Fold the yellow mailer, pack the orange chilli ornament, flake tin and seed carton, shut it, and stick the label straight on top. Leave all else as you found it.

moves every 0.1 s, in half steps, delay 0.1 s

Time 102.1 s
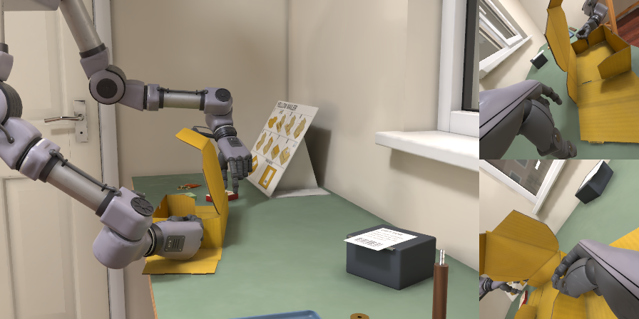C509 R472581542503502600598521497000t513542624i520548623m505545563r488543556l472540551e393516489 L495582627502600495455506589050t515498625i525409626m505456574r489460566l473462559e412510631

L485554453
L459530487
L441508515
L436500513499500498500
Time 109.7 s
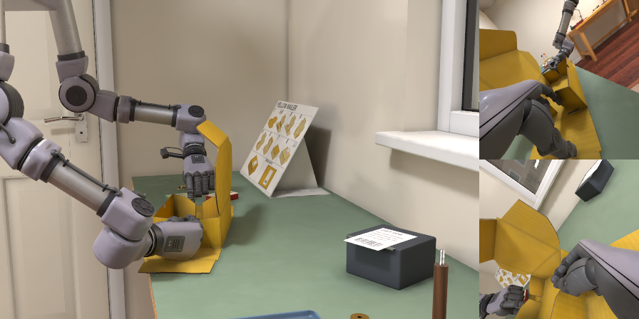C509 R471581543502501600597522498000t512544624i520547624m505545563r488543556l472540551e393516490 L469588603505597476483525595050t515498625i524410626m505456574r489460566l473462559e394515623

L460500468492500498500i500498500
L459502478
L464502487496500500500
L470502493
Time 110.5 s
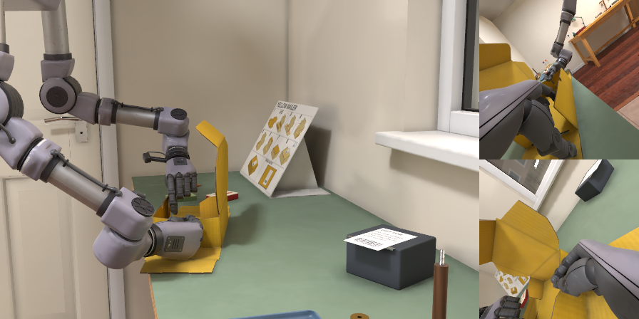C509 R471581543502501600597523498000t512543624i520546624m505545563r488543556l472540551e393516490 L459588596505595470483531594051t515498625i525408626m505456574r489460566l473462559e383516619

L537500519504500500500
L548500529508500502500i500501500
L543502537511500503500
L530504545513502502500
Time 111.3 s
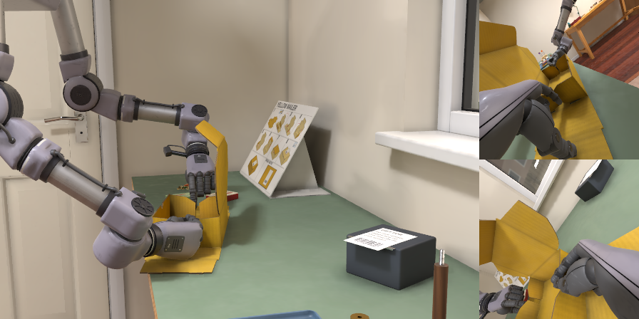C509 R471581543502501600597523498000t512544624i520546624m505545563r488543556l472540551e393516490 L470589611503598482483518597050t515498625i525409626m505456574r489460566l473462559e397515625

hold
L497500502
hold
hold
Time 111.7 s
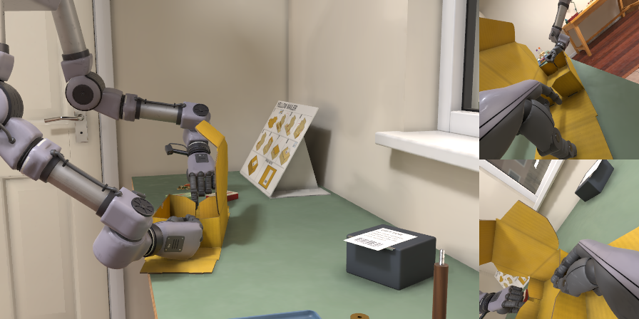C509 R471581543502501600597523498000t512544624i520546624m505545563r488543556l472540551e393516490 L471589615503599485484515597050t515498625i525409626m505456574r489460566l473462559e398514627

L497494534498500497500i500502500
L501490567496502493500t500496497i499506495
L502498585494504490500t500493492i499509491
L503512575494504490500t500490487i499510486
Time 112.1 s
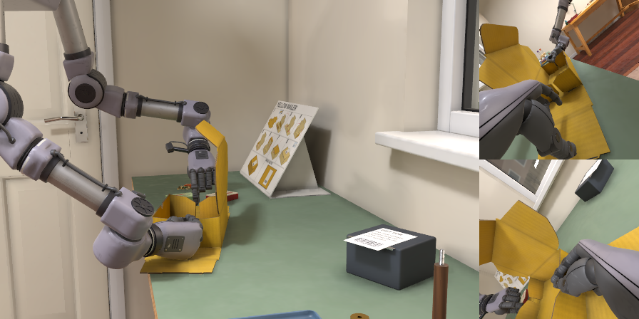C509 R471581543502501600597523498000t512544624i520546624m505545563r488543556l472540551e393516490 L471588623506598483485518597046t515496623i524414623m505456574r489460566l473462559e398513633

L499514549496502493500t500490486i499509488
Lt500491491i500503494
Lt500496496i500504498
Li500502499
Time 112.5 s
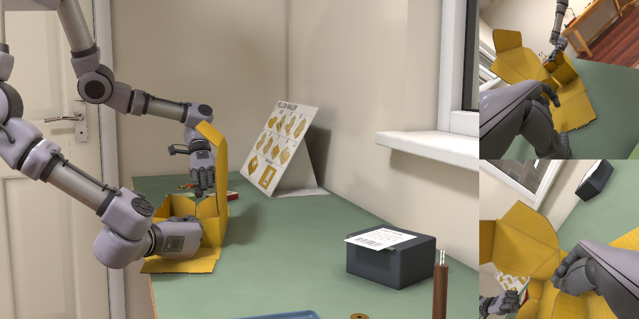C509 R471581543502501600597523498000t512544624i520546624m505545563r488543556l472540551e393516490 L472590631510598480488521597028t515483609i524423610m505456574r489460566l473462559e402510640

L496502500t500499499i500500499
L496514498t500497499i500502499
L496526498t500499500i500501500
L497534495500502500500i500501500
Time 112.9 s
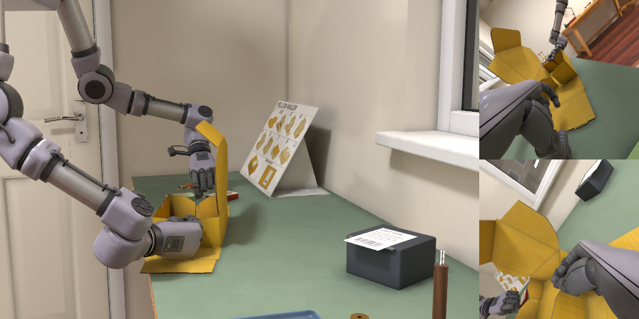C509 R471581543502501600597523498000t512544624i520546624m505545563r488543556l472540551e393516490 L472591631510598480487521597025t515481608i523425609m505456574r489460566l473462559e402510639

L497532495
L497520488
L494508483
L493506474
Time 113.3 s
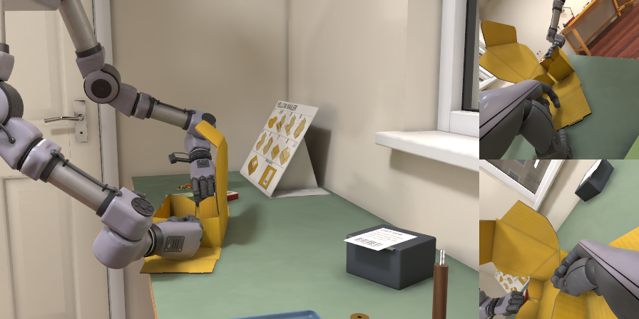C509 R471581543502501600597523498000t512544624i520546624m505545563r488543556l472540551e393516490 L472596630510598481488521597026t516482608i523426609m505456574r489460566l473462559e407510637

L492504475t500499501
L492496484493500500500
L493486488486500499500
L495478491483498499500t502496500
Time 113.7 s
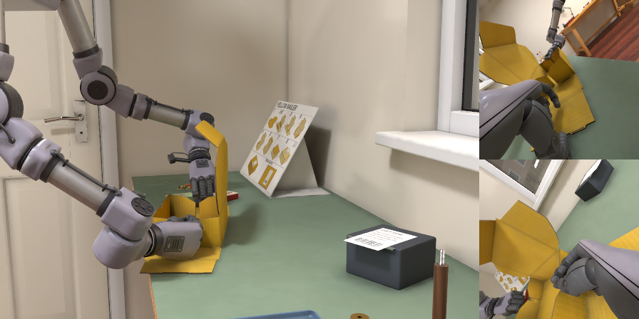C509 R471581543502501600597523498000t512543624i520546624m505545563r488543556l472540551e393516490 L472595627510597479489522597029t514485609i523426609m505456574r489460566l473462559e405511636

L497472490480498498500t502495499
L496466489477500497500t503494498
L495458484475500497500t503492498
L494452478473500498500t503491498
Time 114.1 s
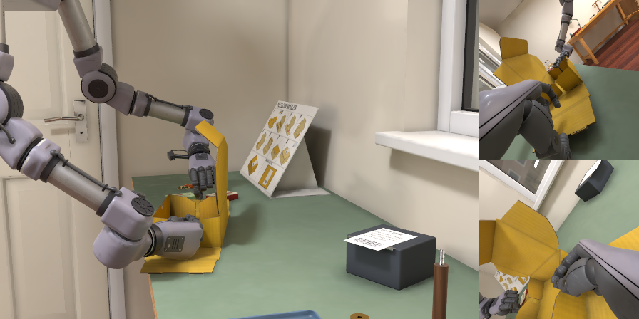C509 R471581543502501600597523498000t512543624i520546624m505545563r488543556l472540551e393516490 L472588626512594467489535593030t515486609i523426609m505456574r489460566l473462559e404509640

L491448470474500499500t502491498
L492448463478500499500
L491450459481500500500
L494454459486500499500t499502500
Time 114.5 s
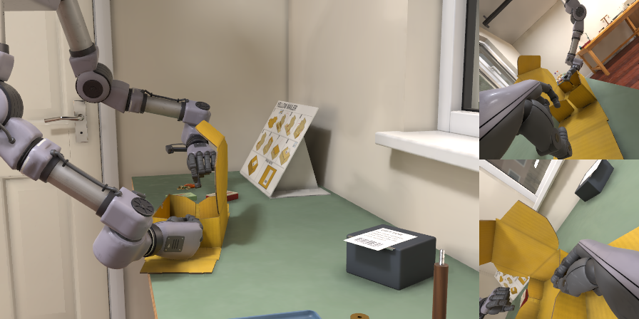C509 R471581543502501600597523498000t512543624i520546624m505545563r488543556l472540551e393516490 L472577620513587453490549587021t517478607i523426609m505456574r489460566l473462559e400509643

L494458455490500499500t499504501
L492464449495500499500
L493470450496500500500
L496480470
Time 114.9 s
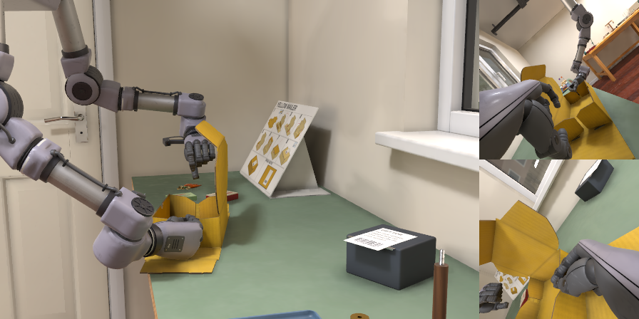C509 R471581543502501600597523498000t512543624i520546624m505545563r488543556l472540551e393516490 L471569610513584448490553584024t516481608i523426609m505456574r489460566l473462559e393510641

L497488495500500500500
L499500540504500500500
L500512577507500500500
L502524597507500500500
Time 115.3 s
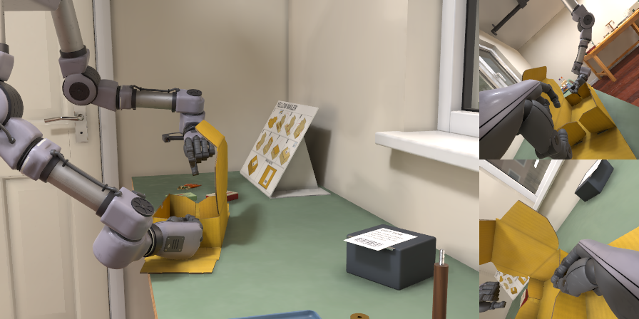C509 R471581543502501600597523498000t512543624i520546624m505545563r488543556l472540551e393516490 L471567612513585449490553584025t516481608i523426609m505456574r489460566l473462559e392511641

L501536591507500500500
L502552576508500502500
L499562561508500502500
L498542532
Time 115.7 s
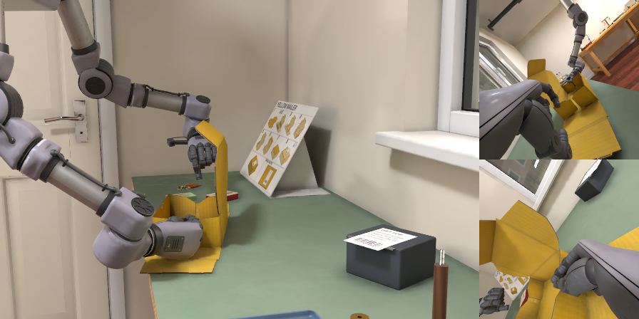C509 R471581543502501600597523498000t512543624i520546624m505545563r488543556l472540551e393516490 L472575630513587453489548587025t516481608i523426609m505456574r489460566l473462559e400506649

hold
L497504502
hold
hold
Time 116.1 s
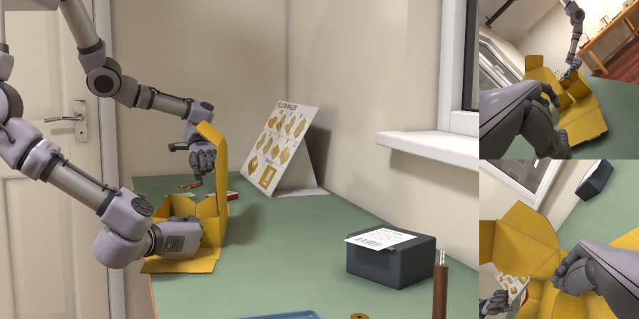C509 R471581543502501600597523498000t512543624i520546624m505545563r488543556l472540551e393516490 L472579633513588454489547588025t516481608i523426609m505456574r489460566l473462559e405505648

L497520495515500502500
L497540490531500505500
L496550486538500505500
L497546490535500504500
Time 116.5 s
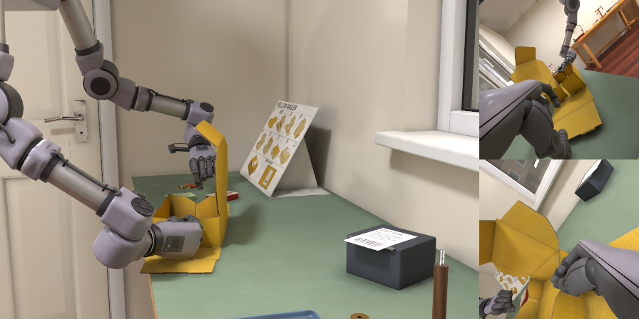C509 R471581543502501600597523498000t512543624i520546624m505545563r488543556l472540551e393516490 L472585632511594467489535593025t516481608i523426609m505456574r489460566l473462559e404507645

L497528495525500503500
hold
hold
L497502502
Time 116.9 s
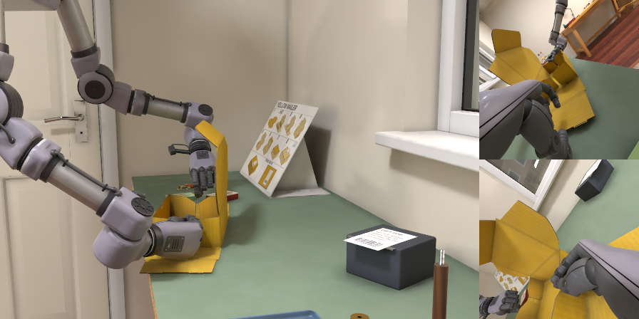C509 R471581543502501600597523498000t512543624i520546624m505545563r488543556l472540551e393516490 L472590631509598481488520597025t516481608i523426609m505456574r489460566l473462559e402510640

hold
hold
L496512498
L497526495
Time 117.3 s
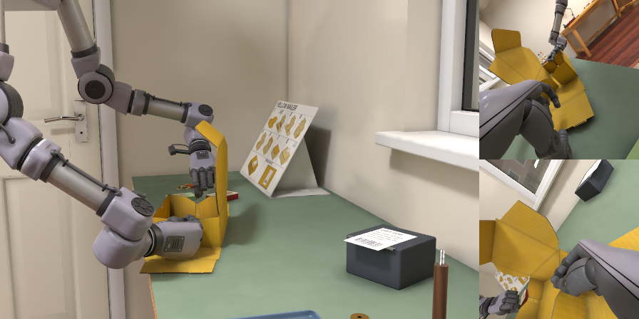C509 R471581543502501600597523498000t512543624i520546624m505545563r488543556l472540551e393516490 L472590631509598481488520597025t516481608i523426609m505456574r489460566l473462559e402510640

L496534493
L495532491
L496520489
L496508486
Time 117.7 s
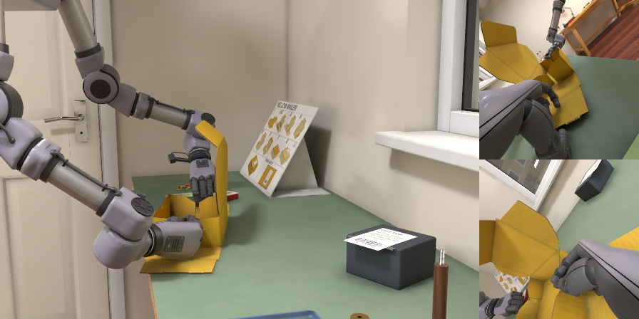C509 R471581543502501600597523498000t512543624i520546624m505545563r488543556l472540551e393516490 L472596630509598480488521597025t516481607i523426609m505456574r489460566l473462559e406510638

L494506483t499501501
L493506481
L492506479
L494504478496498500500
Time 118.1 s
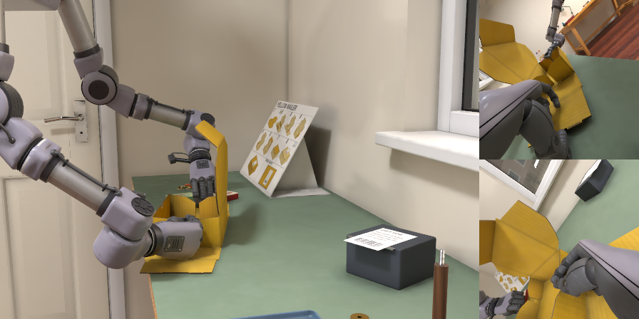C509 R471581543502501600597523498000t512543624i520546624m505545563r488543556l472540551e393516490 L472596628509598482488519597026t515482608i523426609m505456574r489460566l473462559e405510636

L493496481490498499500t501500501
L493486485486500499500t501498501
L493478488483500499500
L496474489480500498500t502495499
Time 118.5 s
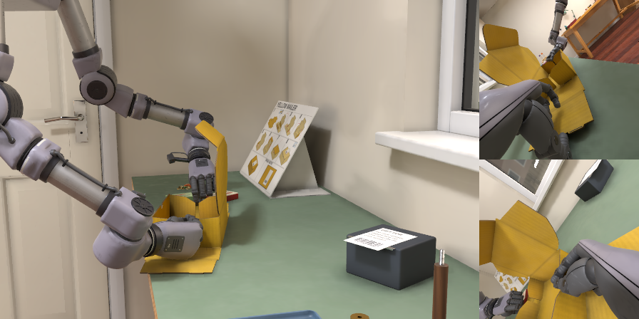C509 R471581543502501600597523498000t512543624i520546624m505545563r488543556l472540551e393516490 L472593626510597476488525596030t514486610i523426609m505456574r489460566l473462559e404511636

L494468487477500497500t502494499
L495460484475500497500t502493499
L492452479473500498500t502492499
L493448474476500498500
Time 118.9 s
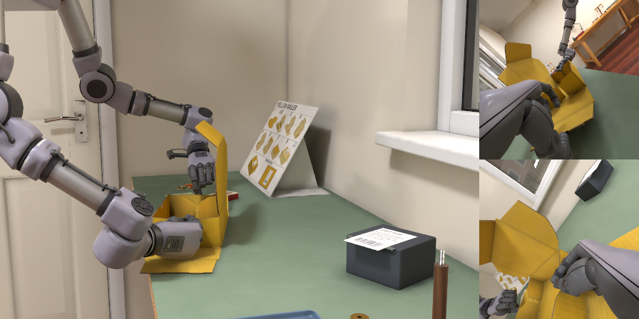C509 R471581543502501600597523498000t512543624i520546624m505545563r488543556l472540551e393516490 L472586624512592462489539591028t515485609i523426609m505456574r489460566l473462559e403509641

L494446466478500499500t501493499
L492450460483500499500
L493454457487500498500
L494458455490500499500
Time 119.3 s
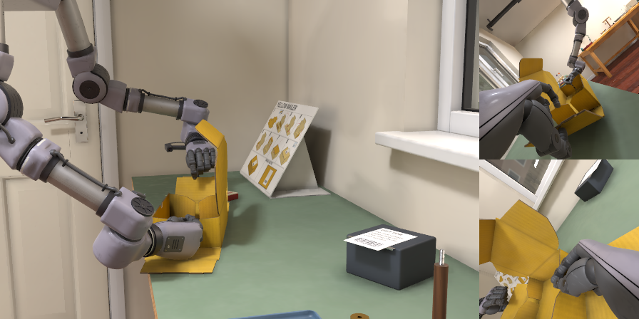C509 R471581543502501600597523498000t512543624i520546624m505545563r488543556l472540551e393516490 L471575617513586451490551586023t516479608i523426609m505456574r489460566l473462559e398509643

L494464448493500500500t500499500
L492472449
L495482468t500501500
L496490498500500500500
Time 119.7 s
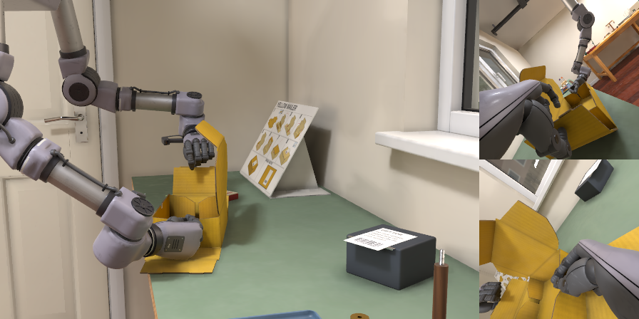C509 R471581543502501600597523498000t512543624i520546624m505545563r488543556l472540551e393516490 L471568607514584448490554584022t516478608i523426609m505456574r489460566l473462559e392511639

L498500543503500501500t500501500
L501510579505500501500t500501500
L502522597507500500500
L502534592507500500500t500501500
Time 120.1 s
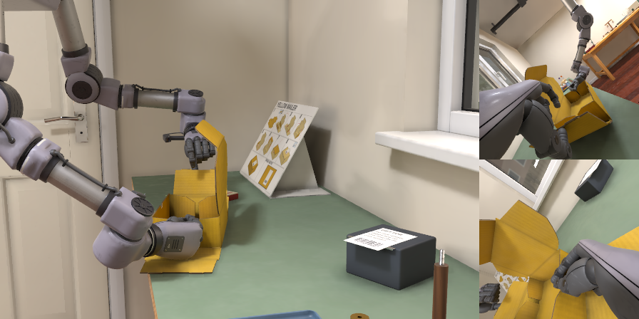C509 R471581543502501600597523498000t512543624i520546624m505545563r488543556l472540551e393516490 L471568617513585450490552585024t516480608i523426609m505456574r489460566l473462559e393509644

L500552577508500502500
L501562560508500502500
L499544533t500501500
hold
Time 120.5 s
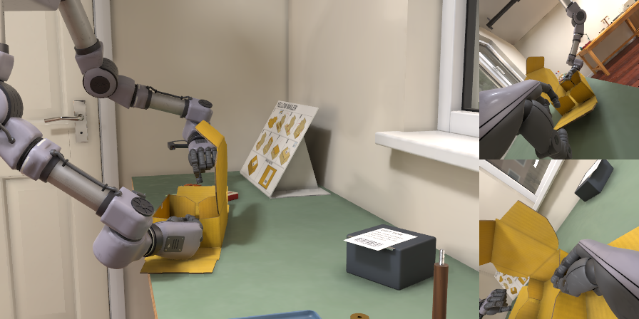C509 R471581543502502600597523498000t512543624i520546624m505545563r488543556l472540551e393516490 L472578632513588454489548587025t516481608i523426609m505456574r489460566l473462559e403506648

hold
L496502500
hold
Li500500501
Lt500502504i500497506m500500504r500500501
Lt499509512i501487514m500499520r500502513l501502505
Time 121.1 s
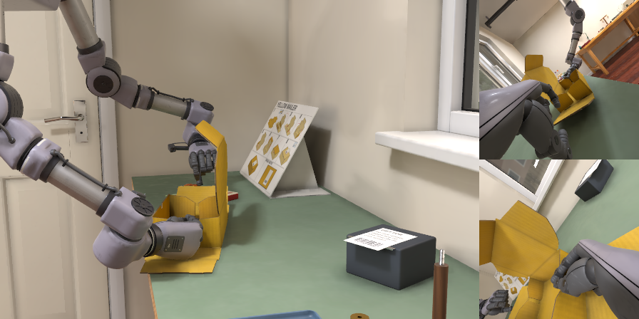C509 R471581543502501600597523498000t512543624i520546624m505545563r488543556l472540551e393516490 L472579632513588454489547588025t516481608i523426609m505456574r489460566l473462559e405505648

Lt499521516i502476515m500471544r500493537l500500526
Lt500525511i502477509m500446545r497456554l496475546
Lt500521503i502483501m500447529r495439543l489445541
Lm500462508r496447519l488441519
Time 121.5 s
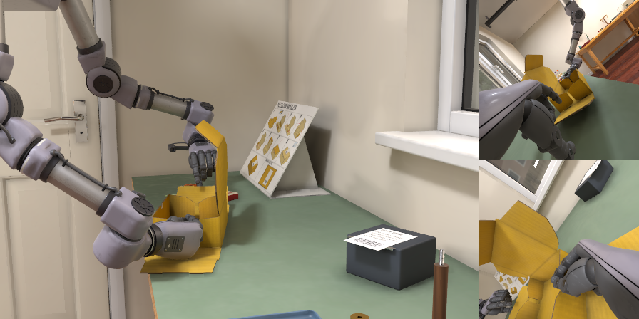C509 R471581543502501600597523498000t512543624i520546624m505545563r488543556l472540551e393516490 L472579632513588454489547588068t515500624i525402626m505434617r489453604l473462586e405506648

Rt504516493i499490494 Lt500505499m500482500
Rt503515493 Lr499486498l496481494
Ri499491495
hold
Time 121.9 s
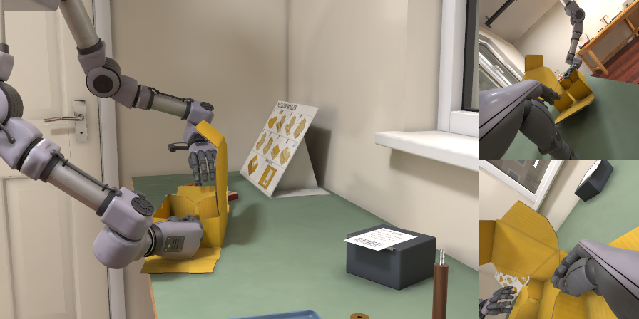C509 R471581543502501600597523498000t512544623i520545623m505545563r488543556l472540551e393516490 L472579632513588454489547588096t515512623i526395625m505395625r484399623l461403605e405506648

R486520497500500504500t504515494 L497502502500496500500t500493501i500503501m500503500r500502499l500501500
R487520498504502507500i499491495 L499504503500490500500t500489501i499506501m500507500r501507499l501504502
R486518499506504510500 L499508503499484503500t500487501i499509501m500510500r501510500l501506503
R487516501509504511500 L499510503499482503500t500489500i499510500m500511500r501510500l501506503
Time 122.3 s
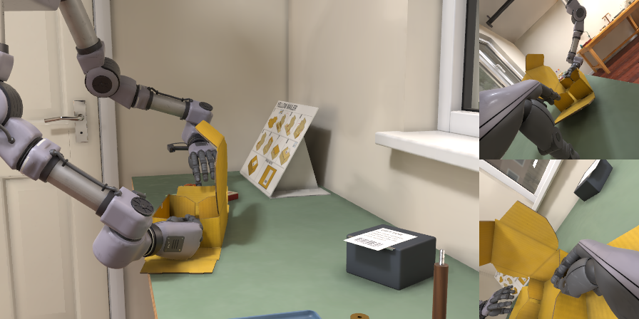C509 R471581543503500600597524497000t512544623i520545623m505545563r488543556l472540551e393516490 L472580633514588455487547587094t515506624i526398625m505397625r484397622l461400604e404506648

R487514501510504513500i499491495 L500510504498482501500t500489500i499510500m500511500r501511500
R485512502512506512500t506516494i499490495 L500510504498482501500t500494500i499510500m500511500r501511500l501505502
R486512504514506512500 L499510505498480501500t500494500i499509500m500506500r501510500l501507503
R484510505515506514500 L499508503498480501500i500503500m500505500r500505500l502509502
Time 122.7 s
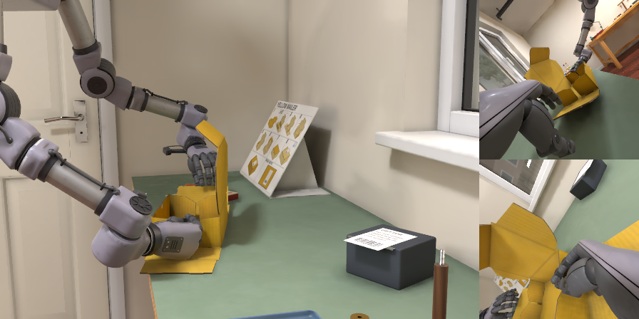C509 R471581543505498600596529496000t510546623i520544622m505545563r488543556l472540551e392516490 L473581633519588456475548584067t515493624i524411626m505411625r485411622l462406607e400506649

R483510506518506515500 L498510504498482501500i500503500m500504500r500503500l502508501
L500512504498482501500t500495500i500501500m500502500
Rt506513495 L497518499498484501500t500501500i500499500l500500499
L495528484497492499500t500501500i500499500l500500501
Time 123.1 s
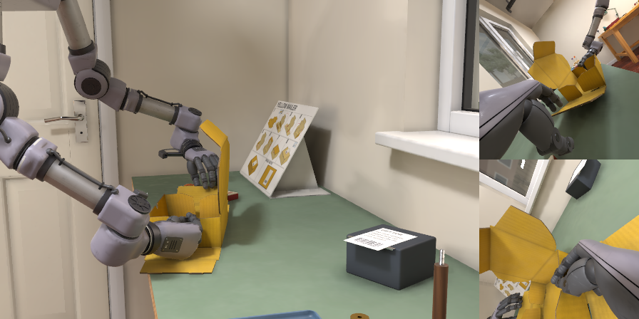C509 R472580543507495600594533495000t510547622i520545623m505545563r488543556l472540551e391516491 L475583633524587457463549579058t515489624i524416626m505416625r486416622l464417609e397507649

R483514506 L495532468496500498500t500502500i500501500m500501500l500500501
L493520453493504497500l500501500
L490508448493508497500
L489502446493514497500
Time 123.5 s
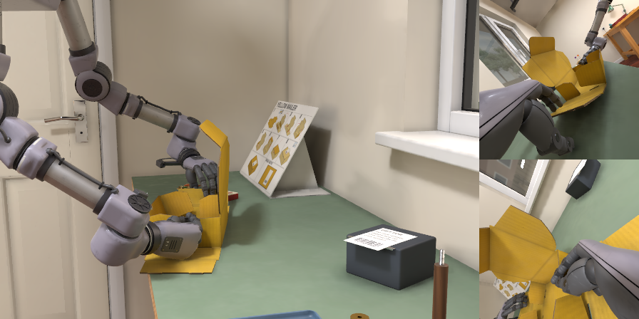C509 R472580543507496600594533495000t510547622i520544623m505545563r488543556l472540551e391516491 L474588627526586455462552577058t515490624i524416626m505416625r486417622l464417610e398508645

Rt506511496i499492496m500501499l500500499 L488502449497520499500
Rt505502499i500501500m500501498r500501498l500501498 L488500453498524501500
Rt504499500i500504501m500500501r500500501l500499500 L489492455498524501500t501500500
Rm500499503r500499502l500499502 L491474459498520501500
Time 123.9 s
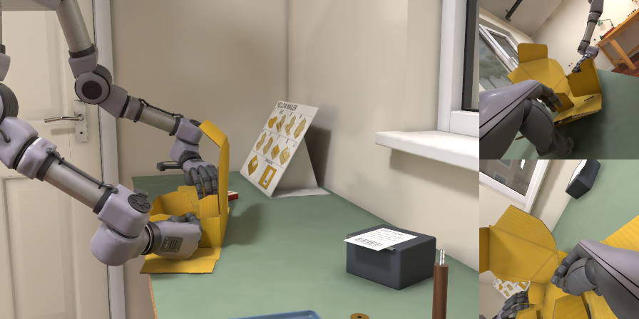C509 R472580543507496600594533495000t510546623i520545623m505545562r488543555l472541550e390516491 L473588617521584450473554580059t514491624i524417626m505417625r486417622l464417609e400510640

Ri500504502m500499504r500498504l500498503 L493458465500518500500
Rm500499504r500499503l500499503 L492450467500518500500t500497501
Rt503502500r500499503 L493450462500516500500
Rt503502499l500500502 L492456456504514502500t501495501
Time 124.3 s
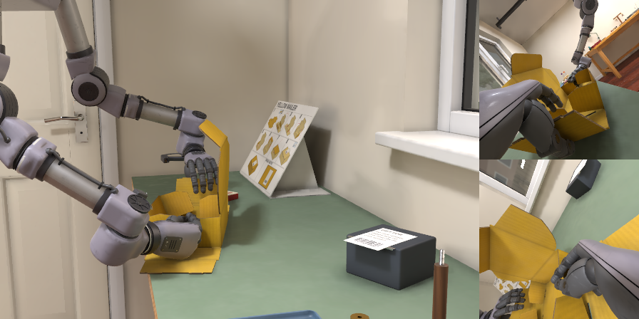C509 R472580543507496600594533495000t510544623i520546624m505544566r488542558l473539553e390516491 L471580610514584448484554583061t515493624i524417626m505417625r486417622l464417609e398511637

Rt503501499i500503501m500500501 L493460453507512503500t501496500
L494468448510506501500
Ri500504501 L494476443513502502500
L493486439513500502500t500496500
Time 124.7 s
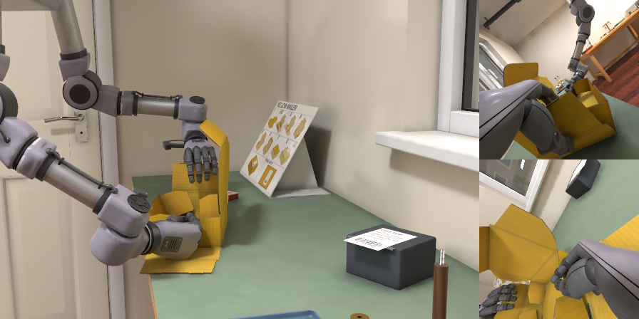C509 R472580543507496600594533495000t510543622i520546624m505544568r488541560l473539555e390516491 L471572600509587451491550586058t515490625i524417626m505417625r486417622l464417609e393514631

Rt502501500 L495490454510500501500
L495490496505500501500t500497499
L497484546500500500500
Ri500505502 L501476586496500500500
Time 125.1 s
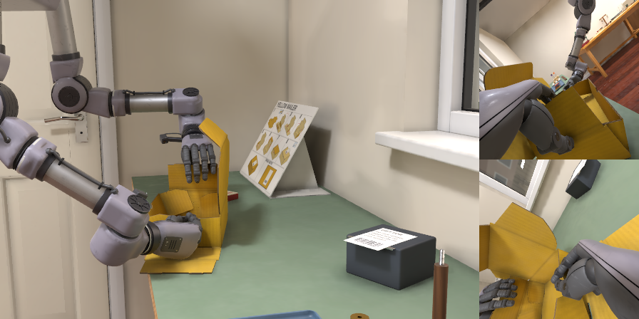C509 R472580543507495600594533495000t510543622i520546623m505544568r488541560l473539555e391516491 L470569591509590458490543590057t515488625i524417626m505417625r486417622l464417609e390515622

Rt502501499 L501472607493500500500
L502472616493500500500
L499480615t500502501
Rt502500500i501505502 L499492615
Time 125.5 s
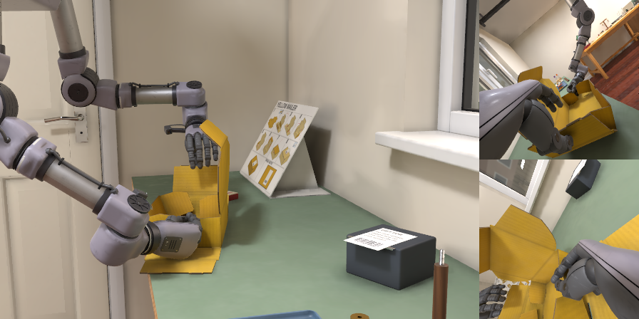C509 R472580543507495600594533495000t510543622i520546623m505544568r488541560l473539555e391516491 L471564611509588454490546588055t515487624i524417626m505417625r486417622l464417609e392511641

L499502599
L499504557t500501500
hold
Ri501506502 L496502500
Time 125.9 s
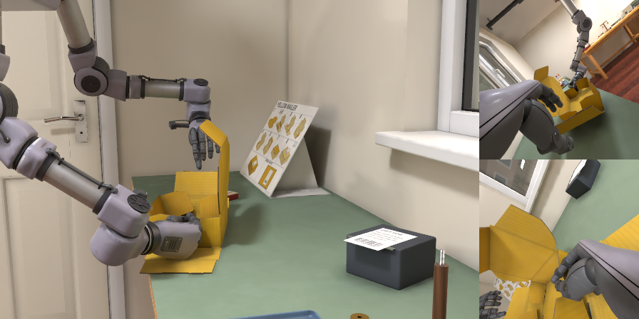C509 R472580543507496600594533495000t510543622i520546624m505544568r488541560l473539555e390516491 L472562630509588453490547588057t515489625i524417626m505417625r486417622l464417609e396504653

hold
Rt501500500
hold
R486508504508500516500t501498500i500508503m500500501r500500501l500499501
R490502503503498528500t501493500i501512503m500500504r500499504l500499503
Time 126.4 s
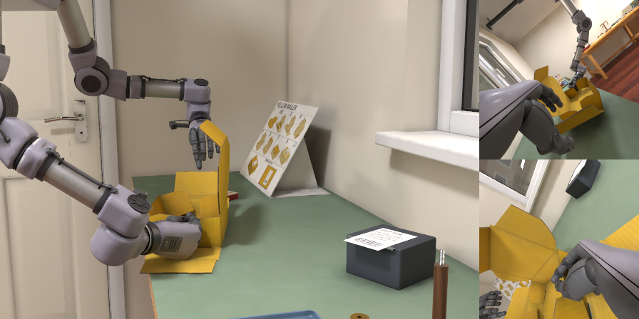C509 R472580543507495600594533495000t509542622i520546623m505544568r488541560l473539555e391516491 L472563630509588454490547588058t515489625i524417626m505417625r486417622l464417609e396504653

R496496500500496535500t500490501i501515504m500500506r500499505l500498503
R508488498496496533500t501492501r500499505l500499504
R510488497494496525500t502493501i501515502m500500503
R506492499495496515500t503493501i502515500
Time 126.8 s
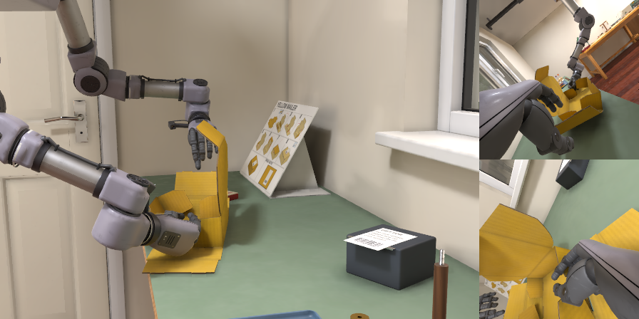C509 R471579543504500600586551496000t510534622i521555626m505544573r489540565l473537558e384515493 L471563630509588454490547588058t515489625i524417626m505417625r486417622l464417609e396505653

R500496500t502491501i501515499
R497498499500500500500t502490501i502519499
R495502499500500496500t501488501i502520499
R495504499499500494500t501488500i502522498
